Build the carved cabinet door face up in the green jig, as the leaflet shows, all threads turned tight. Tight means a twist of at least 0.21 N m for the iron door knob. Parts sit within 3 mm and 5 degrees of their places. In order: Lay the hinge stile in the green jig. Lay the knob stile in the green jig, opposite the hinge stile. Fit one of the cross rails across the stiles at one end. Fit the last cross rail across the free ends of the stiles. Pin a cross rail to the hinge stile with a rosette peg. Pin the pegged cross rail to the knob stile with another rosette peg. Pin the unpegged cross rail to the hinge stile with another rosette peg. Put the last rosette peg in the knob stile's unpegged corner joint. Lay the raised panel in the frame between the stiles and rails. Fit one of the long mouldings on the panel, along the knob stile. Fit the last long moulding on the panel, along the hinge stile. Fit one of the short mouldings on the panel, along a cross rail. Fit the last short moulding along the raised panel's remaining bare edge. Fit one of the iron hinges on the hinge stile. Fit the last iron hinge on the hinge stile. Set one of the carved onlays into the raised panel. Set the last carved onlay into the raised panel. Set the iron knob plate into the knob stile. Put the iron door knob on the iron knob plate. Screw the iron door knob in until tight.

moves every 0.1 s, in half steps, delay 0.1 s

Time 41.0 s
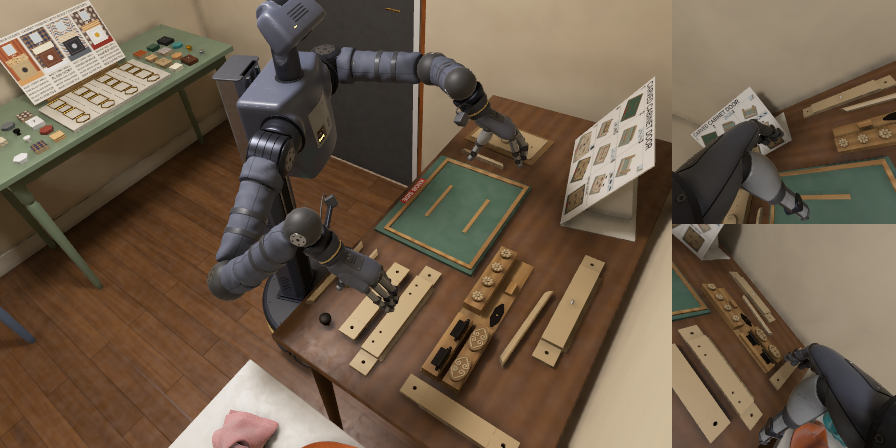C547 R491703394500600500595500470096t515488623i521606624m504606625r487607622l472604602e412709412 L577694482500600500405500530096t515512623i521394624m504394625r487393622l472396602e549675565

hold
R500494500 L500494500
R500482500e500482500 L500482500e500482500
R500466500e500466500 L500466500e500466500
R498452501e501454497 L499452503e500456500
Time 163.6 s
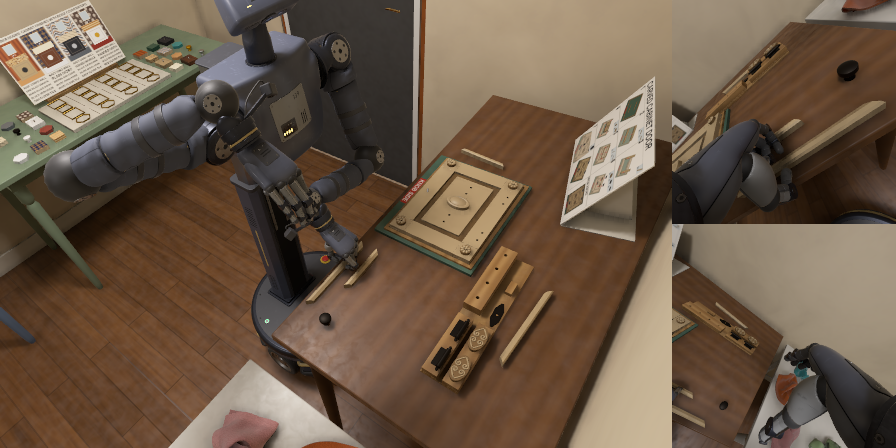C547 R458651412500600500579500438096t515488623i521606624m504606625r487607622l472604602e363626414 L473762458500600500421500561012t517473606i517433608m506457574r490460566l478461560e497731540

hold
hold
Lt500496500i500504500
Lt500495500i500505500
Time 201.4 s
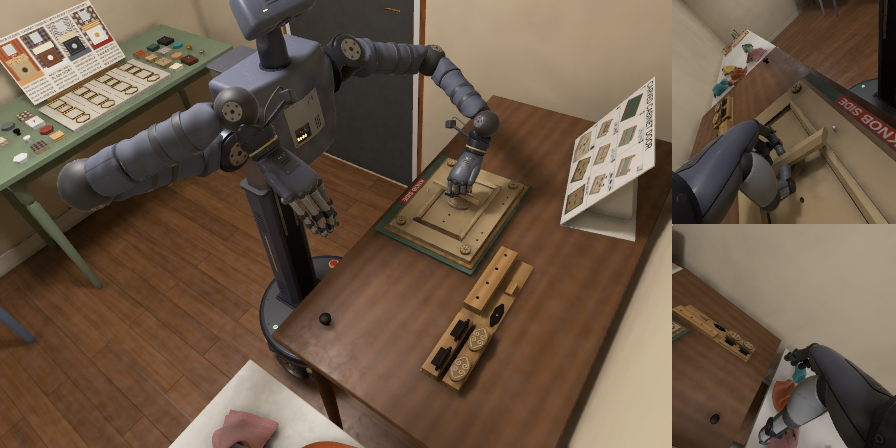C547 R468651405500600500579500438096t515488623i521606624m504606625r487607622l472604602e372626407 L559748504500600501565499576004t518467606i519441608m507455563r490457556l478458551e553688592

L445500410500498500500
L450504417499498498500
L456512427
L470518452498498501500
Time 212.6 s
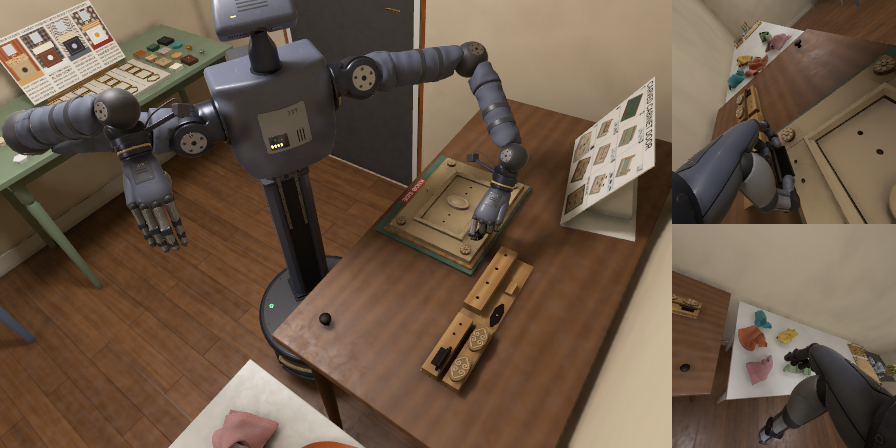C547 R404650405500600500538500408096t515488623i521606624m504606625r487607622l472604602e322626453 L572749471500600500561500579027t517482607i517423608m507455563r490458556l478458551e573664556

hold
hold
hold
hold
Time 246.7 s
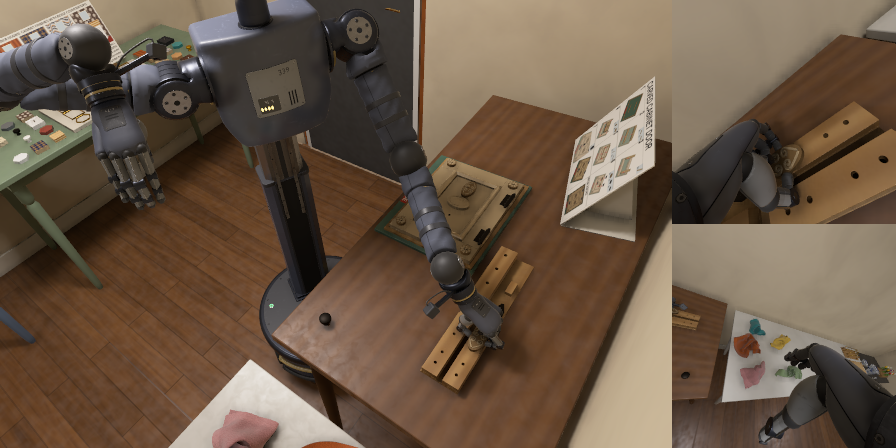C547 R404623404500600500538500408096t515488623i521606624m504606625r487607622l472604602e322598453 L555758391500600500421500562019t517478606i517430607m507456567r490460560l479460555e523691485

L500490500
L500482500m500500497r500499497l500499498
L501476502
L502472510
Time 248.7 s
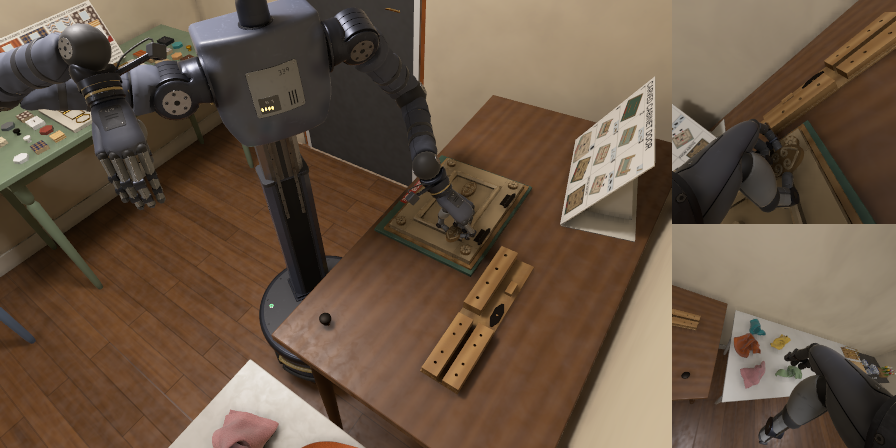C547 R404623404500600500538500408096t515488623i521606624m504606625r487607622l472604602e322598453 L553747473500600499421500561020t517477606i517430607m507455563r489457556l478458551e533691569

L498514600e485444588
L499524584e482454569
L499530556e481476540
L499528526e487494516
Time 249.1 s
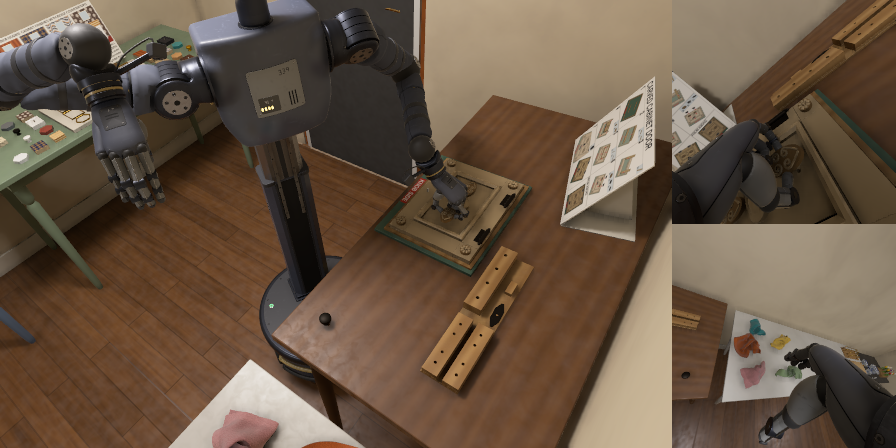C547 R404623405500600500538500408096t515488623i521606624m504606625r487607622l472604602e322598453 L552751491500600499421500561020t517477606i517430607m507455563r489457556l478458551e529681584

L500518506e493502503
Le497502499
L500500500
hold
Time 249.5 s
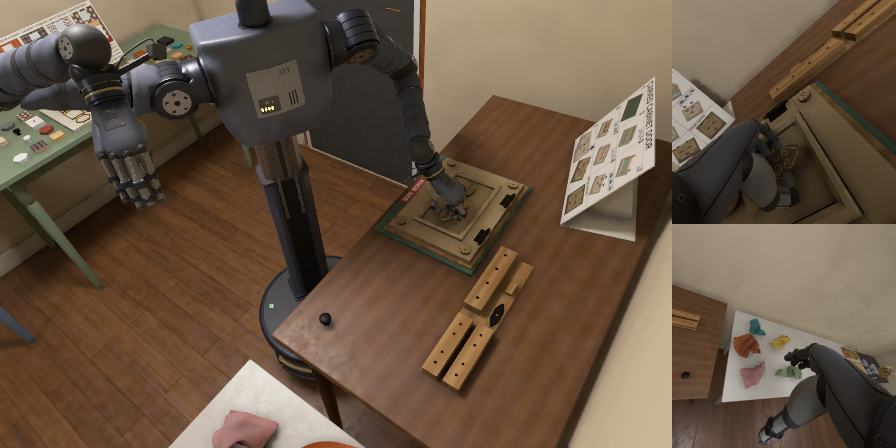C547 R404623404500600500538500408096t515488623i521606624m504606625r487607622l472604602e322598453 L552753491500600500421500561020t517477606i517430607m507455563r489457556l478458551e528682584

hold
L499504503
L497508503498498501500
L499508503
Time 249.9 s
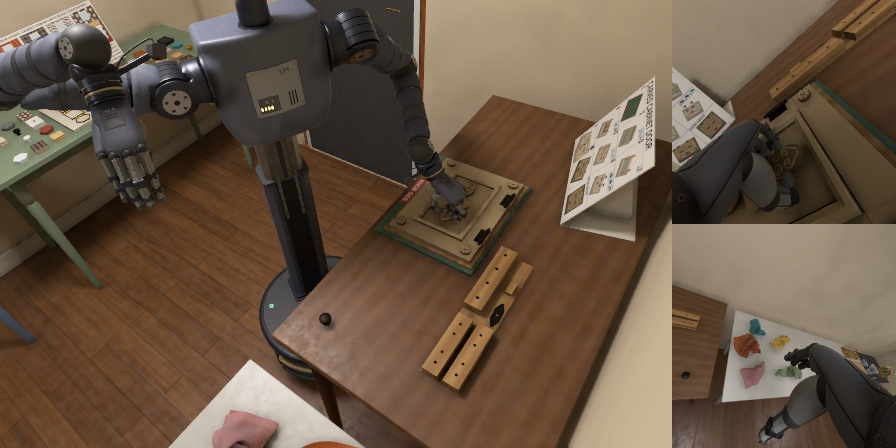C547 R404623404500600500538500408096t515488623i521606624m504606625r487607622l472604602e322598453 L552754492500600499420500561020t517477606i517430607m507455563r489457556l478458551e528682585

L500506500
L500506500
L500508500
L500508500
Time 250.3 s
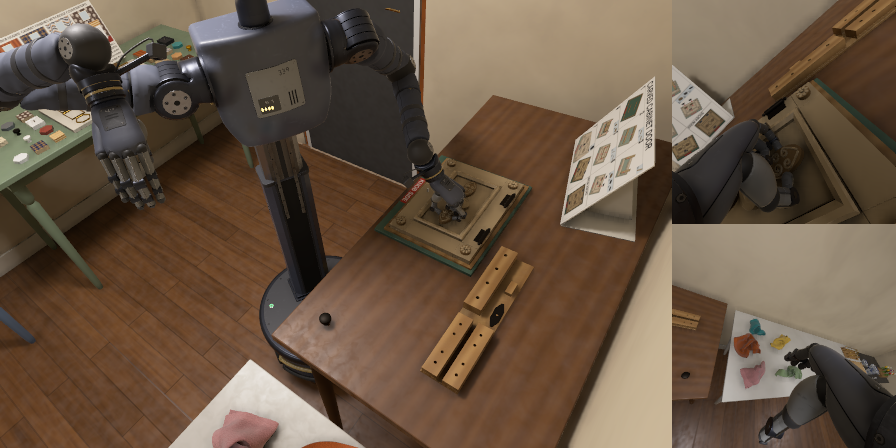C547 R404623404500600500538500408096t515488623i521606624m504606625r487607622l472604602e322598453 L552756492500600499420500560020t517477606i517430607m507455563r489457556l478458551e527682584

L500508500
L500506500
hold
hold
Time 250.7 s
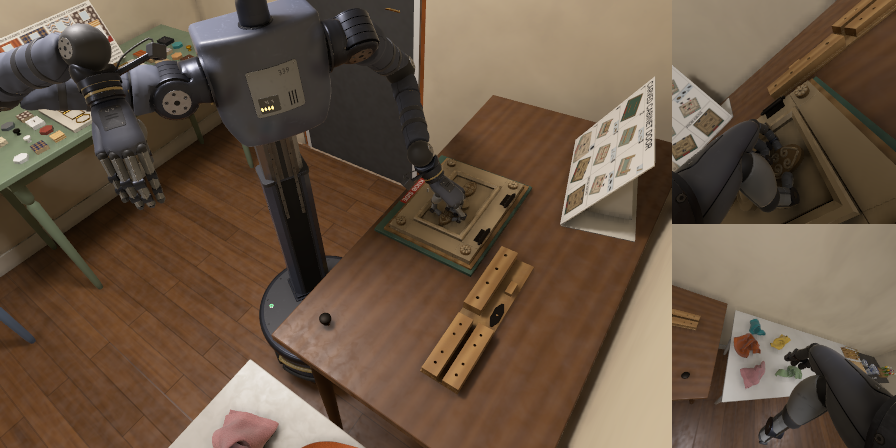C547 R404623405500600500538500408096t515488623i521606624m504606625r487607622l472604602e322598453 L552757492500600499420500560020t517477606i517430607m507455563r489457556l478458551e527683584

hold
Lt500496499i501505499
Lt500499500i500501500
L500500500t500502500i500499500
Lt500503500i500498500
Lt499504500i499497500
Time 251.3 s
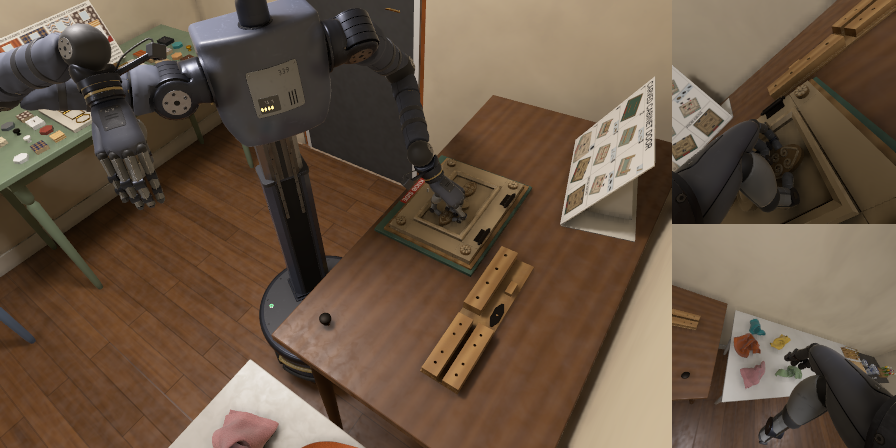C547 R404623404500600500538500408096t515488623i521606624m504606625r487607622l472604602e322598453 L552756492500600499420500560022t517479606i517428607m507455563r489457556l478458551e527683584

Lt498504500i499496500
hold
Lt499503500i499497500
Lt501502500i500499500
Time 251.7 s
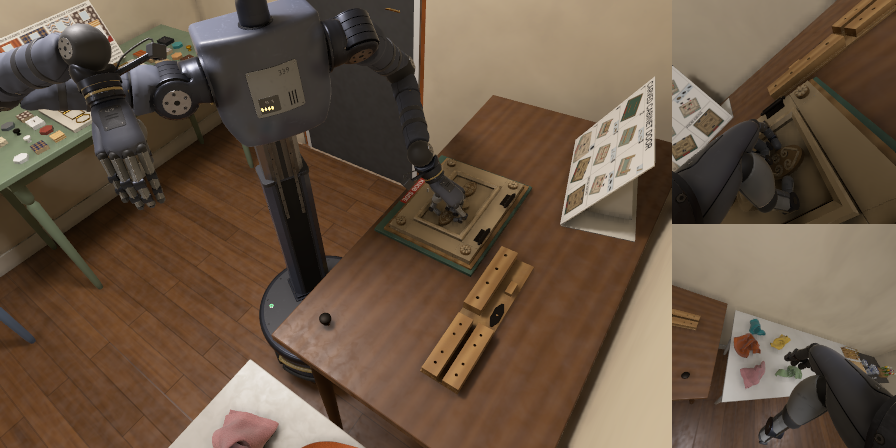C547 R404623404500600500538500408096t515488623i521606624m504606625r487607622l472604602e322598453 L552756492500600499420500560028t515483606i516424607m507455563r489457556l478458551e527683584

L500500500t501502500
L498492501
L498478501
L500460500t500499499m500501504r500502502l500501502
L500442500m500502507r500502506l500501503e524472512
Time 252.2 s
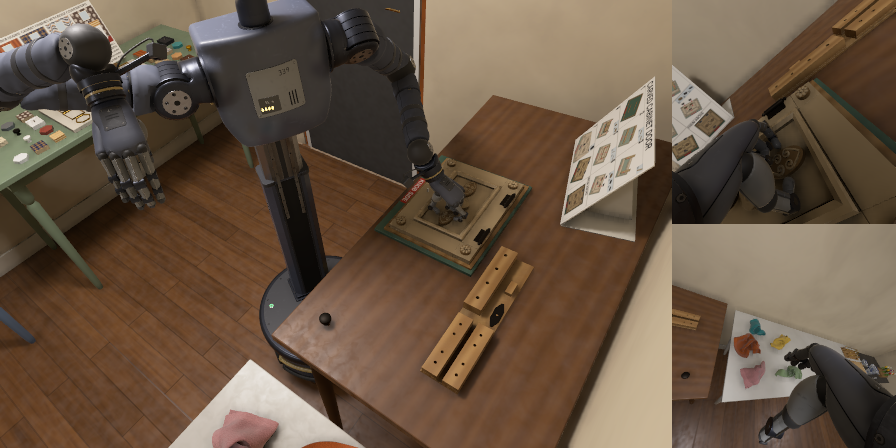C547 R404623404500600500538500408096t515488623i521606624m504606625r487607622l472604602e322598453 L552753492500600499420500560029t516484607i516424607m507455563r489458556l478459551e528681585

L500440500m500502507r500500505l501503504
L500452500502500499500m500500506r500500503l501501505
L500470500m500499504r500500502
L500488500502500499500m500499503r500500502l500500503
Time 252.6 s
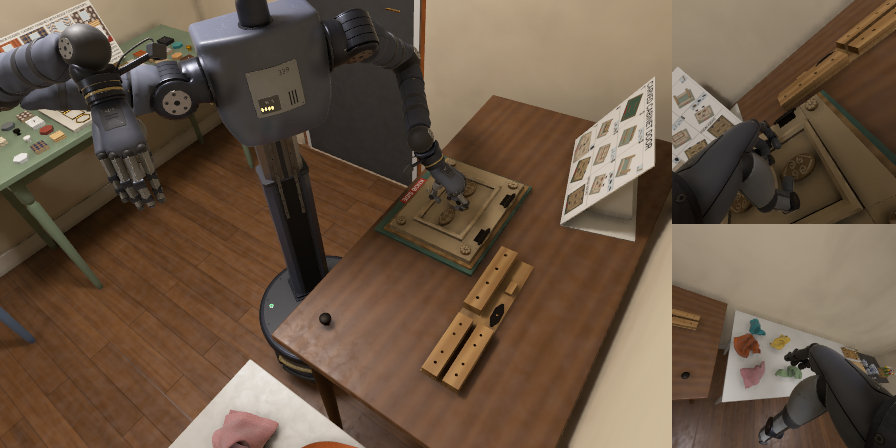C547 R404623404500600500538500408096t515488623i521606624m504606625r487607622l472604602e322598453 L552742492500600499420500560027t516482606i516424607m507457572r490459562l478461556e531677587

Lr500500502
Lr500500502l500500502
Lm500500501r500500502l501500501
Lt504498501i500496502m500500502
Lt526485504i500481507m499501515r500503505l501500501
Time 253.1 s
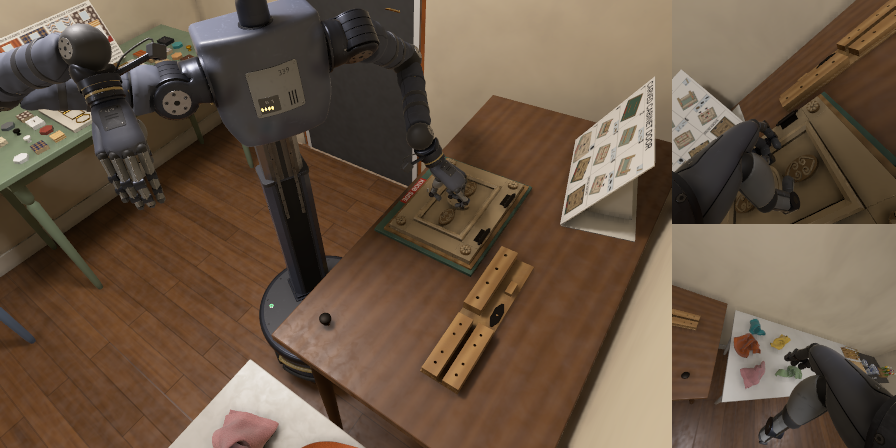C547 R404623404500600500538500408096t515488623i521606624m504606625r487607622l472604602e322598453 L552742492500600500420500560027t516482606i516424607m507456574r490459565l478461559e532677587

Lt546465497i501460506m497472545r499493533l499499516
Lt548447483i508445492m497419544r495453554l492479540
Lt526438470i508455484m499398514r493407535l482438538
Lt497445469i508479489m501423486r494408503l482423512
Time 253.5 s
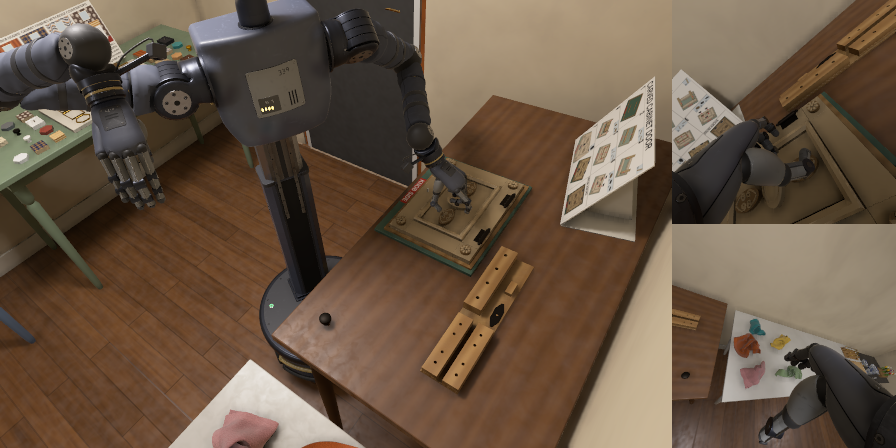C547 R404623404500600500538500408096t515488623i521606624m504606625r487607622l472604602e322598453 L552742492500600500420500560037t569442600i520373610m503406627r487437613l477453590e532677587

Lt485466480i504492494l486443490
Lt489488493i501501502m500493494l496477488
Lt494505506i495522517m499520512r501506503l498496497
Lt493521513i491554528m499568515r502549517l503521511
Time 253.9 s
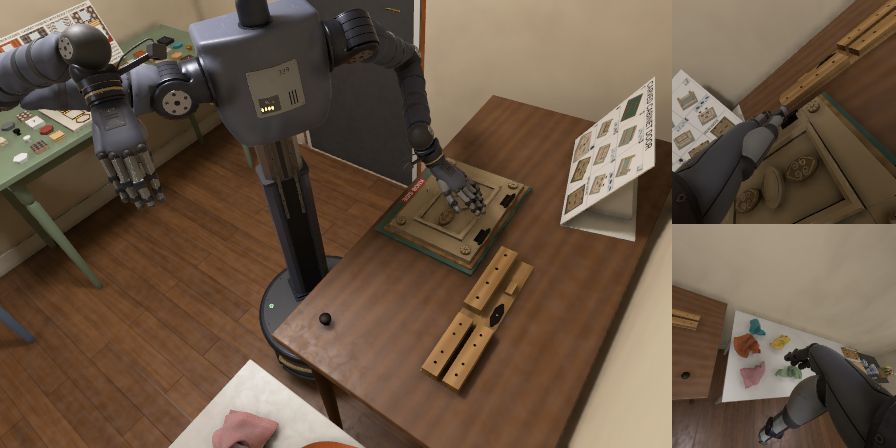C547 R404623404500600500538500408096t515488623i521606624m504606625r487607622l472604602e322598453 L552742492500600500420500560026t560399575i525361602m504353608r483361604l459383591e532677587

Lt482534513i492581520m501596483r506589495l511557508
Lt471543502i497565508m503577455r506583462l518574478
Lt472536494i500536498m502536455r504547447l514553459
Lt481523495i501511498l510520462
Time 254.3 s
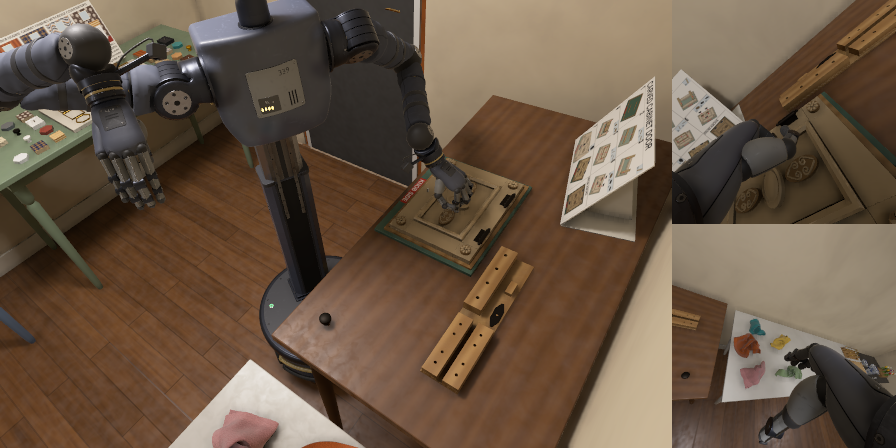C547 R404623404500600500538500408096t515488623i521606624m504606625r487607622l472604602e322598453 L552742492500600500420500560000t536437587i516442627m505454588r489456589l471454588e532677587

Lt490510497i500504499m500501493
Lt495504497i501504499m500500497l501500495
L503500490t498502498r500500499l500500498
L506500476t499502499i500503499
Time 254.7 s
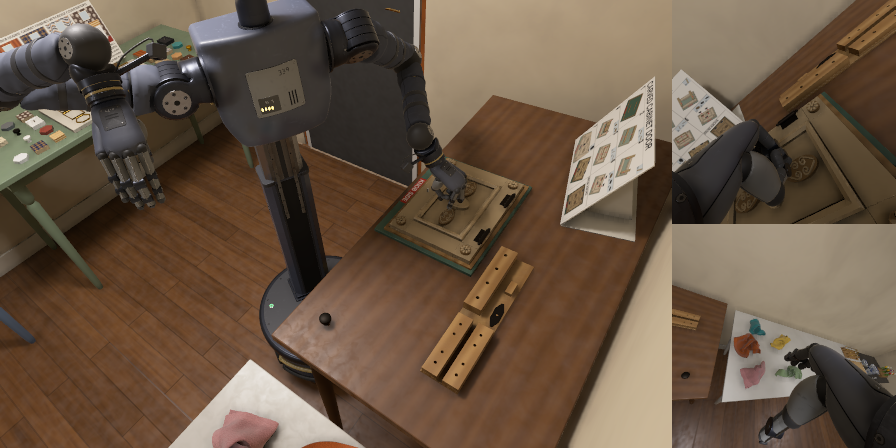C547 R404623404500600500538500408096t515488623i521606624m504606625r487607622l472604602e322598453 L552742492500600500420500560000t522455583i517449625m506456575r490459567l478461560e532677586

L510500453t499501498
L515502428
L520504408
L522502399e525552404
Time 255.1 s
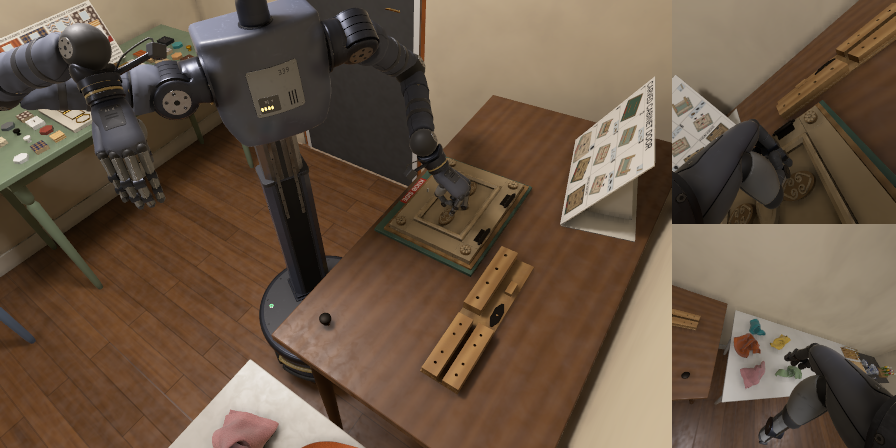C547 R404623405500600500538500408096t515488623i521606624m504606625r487607622l472604602e322598453 L554742480500600500420500560000t521456581i517452625m506456574r490459566l478461560e535686573

L522502397e521546399
L522502399500498500500e512542399
L521502399e505536399
L520502398
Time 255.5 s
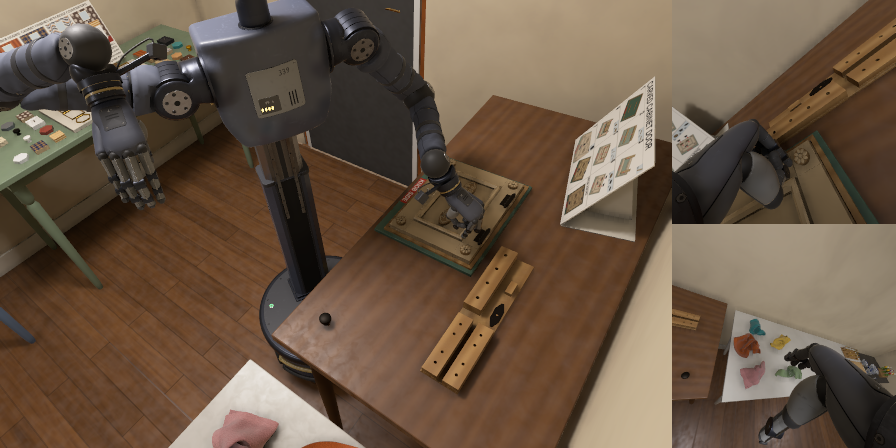C547 R404623404500600500538500408096t515488623i521606624m504606625r487607622l472604602e322598453 L559743458500600501420500559000t521456581i517452625m506456574r490459566l478461560e538695551

L520502398
L522502399
L522502399
L522502397
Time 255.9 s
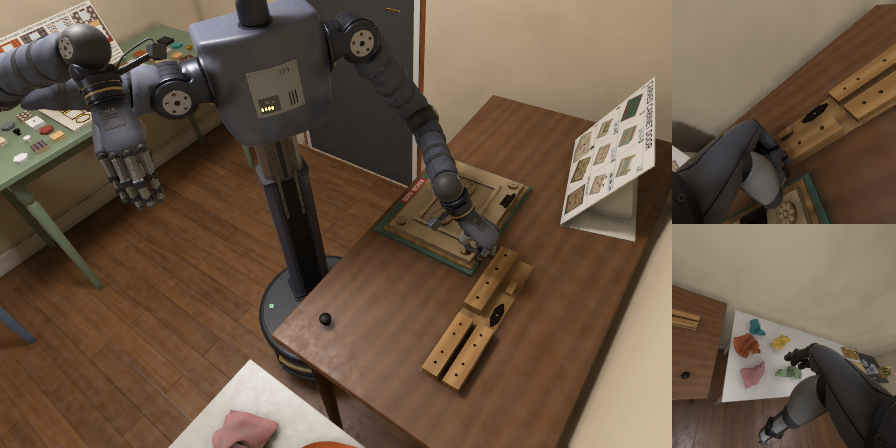C547 R404623404500600500538500408096t515488623i521606624m504606625r487607622l472604602e322598453 L564743436500600501420500560000t521456581i517452625m506456574r490459566l478461560e538699529

L520504402497498499500
L519508411
L514516432
L509520462
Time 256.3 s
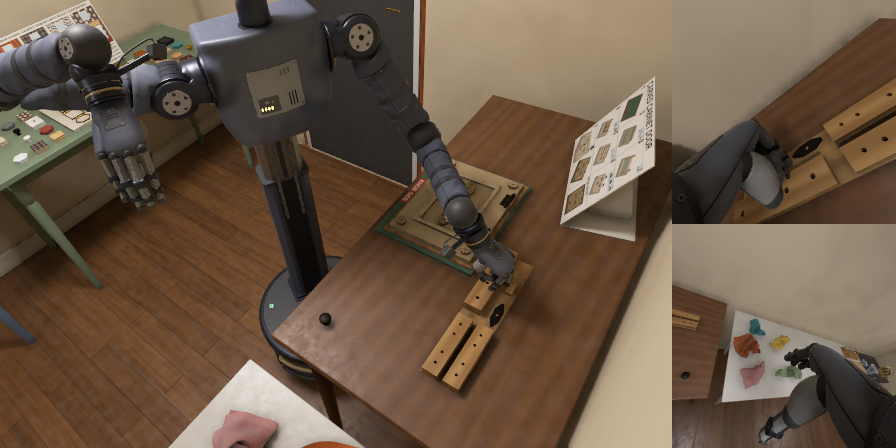C547 R404623404500600500538500408096t515488623i521606624m504606625r487607622l472604602e322598453 L568745416500600500419500559000t521456581i517452625m506456574r490459566l478461560e536697510

L503518486
hold
L501502502500500500500
hold
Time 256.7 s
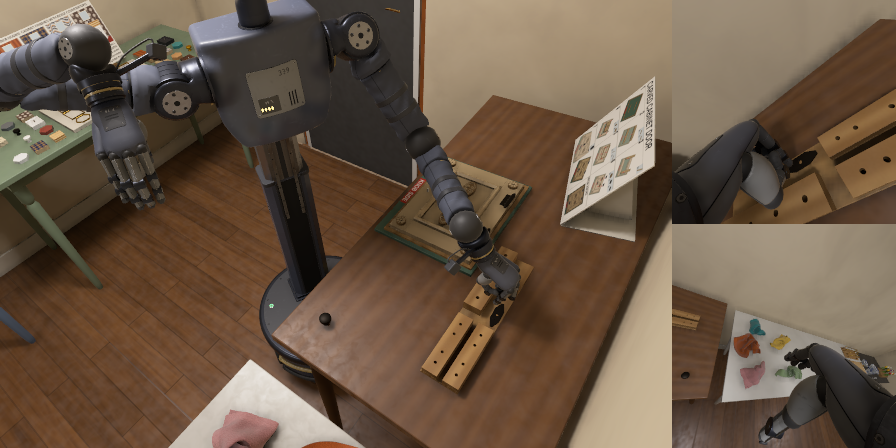C547 R404623405500600500538500408096t515488623i521606624m504606625r487607622l472604602e322598453 L569747413500600500419500559000t521456581i517452625m506456574r490459566l478461560e535697507

hold
L494516502
L490534508
L488544509e494506507
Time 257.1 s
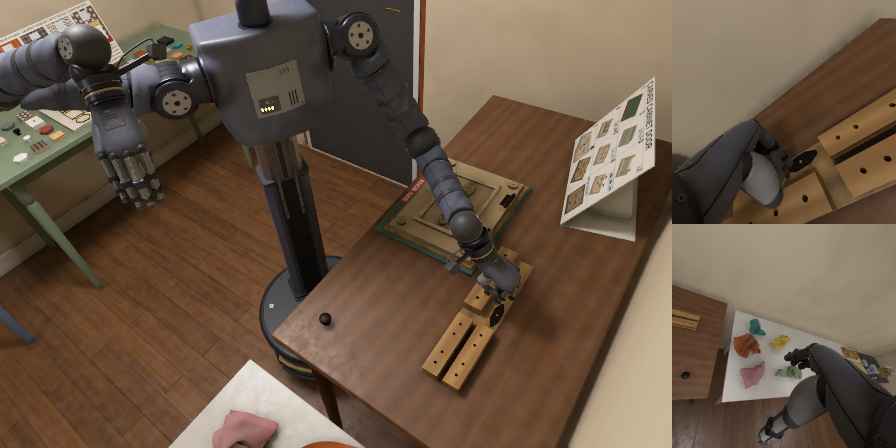C547 R404623404500600500538500408096t515488623i521606624m504606625r487607622l472604602e322598453 L568750413500600500419500559000t521456581i517452625m506456574r490459566l478461560e534698508

L493542505
L501532502
L504522499
L512510491
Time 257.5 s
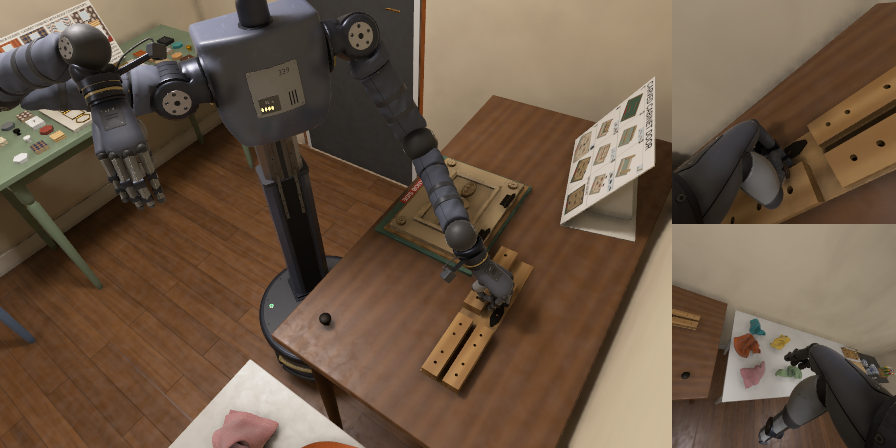C547 R404623404500600500538500408096t515488623i521606624m504606625r487607622l472604602e322598453 L567758414500600500419500559000t521456581i517452625m506456574r490459566l478461560e533698508

L516502487
L520502486i500499500
L520502486
L515500490i500500501
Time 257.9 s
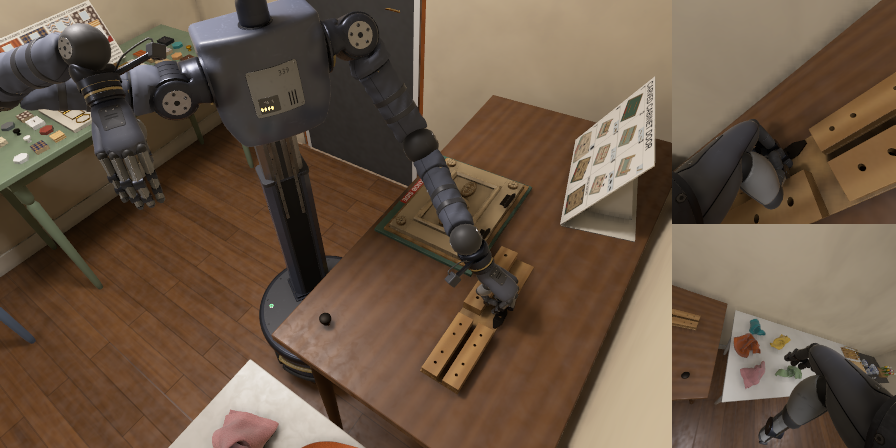C547 R404623405500600500538500408096t515488623i521606624m504606625r487607622l472604602e322598453 L571759412500600500419500559000t521456581i518455623m506456574r490459566l478461560e534696504

L510500494
L506500498
L502496499i499496501
L501480497
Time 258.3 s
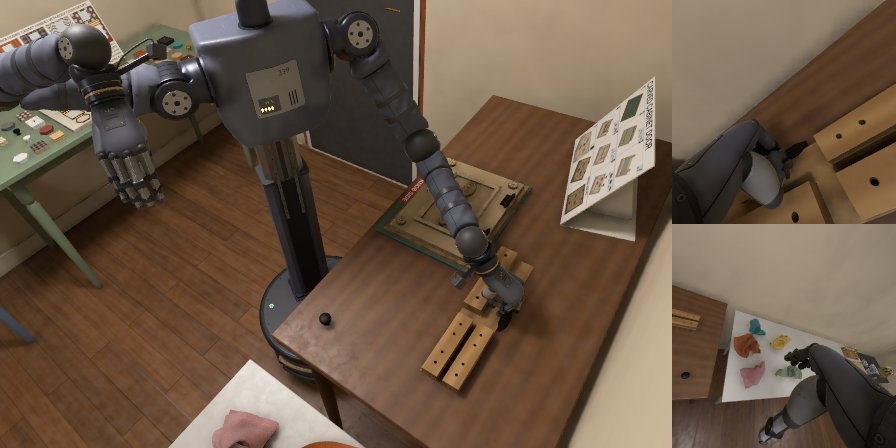C547 R404623404500600500538500408096t515488623i521606624m504606625r487607622l472604602e322598453 L572758410500600500419500559000t521456580i518455624m506456574r490459566l478461560e534695502

L503466497i499498501
L513468489498500501500i500498501
L521482483
L518492486
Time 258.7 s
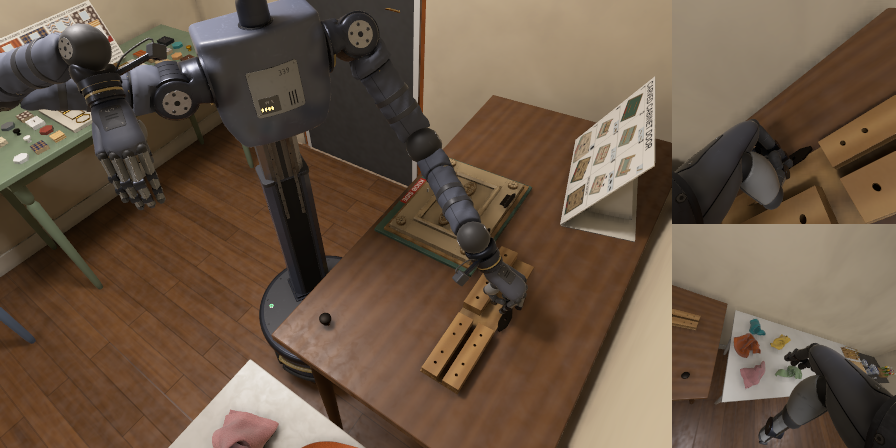C547 R404623405500600500538500408096t515488623i521606624m504606625r487607622l472604602e322598453 L574753409500600499419500559000t521456580i517452625m506456574r490459566l478461560e536694501

hold
hold
hold
hold
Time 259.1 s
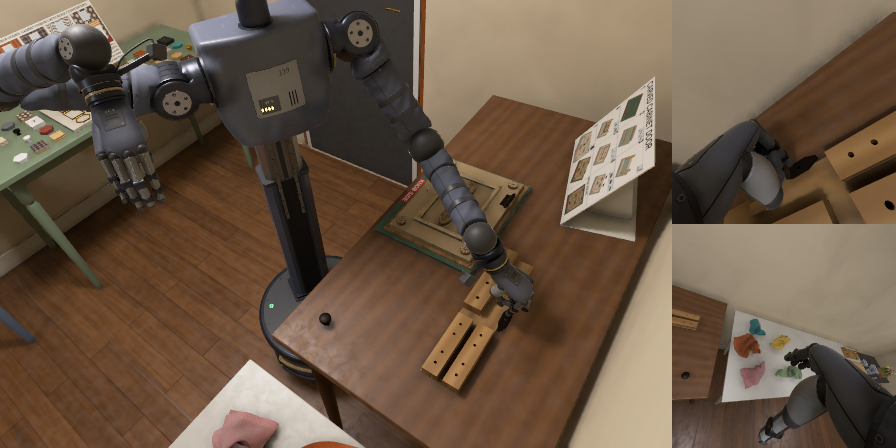C547 R404623404500600500538500408096t515488623i521606624m504606625r487607622l472604602e322598453 L576752407500600500419500559000t521456580i518452625m506456574r490459566l478461560e536693500

hold
Lt500499502i499497501
Lt499500515i498483504
Lt497517537i497463504
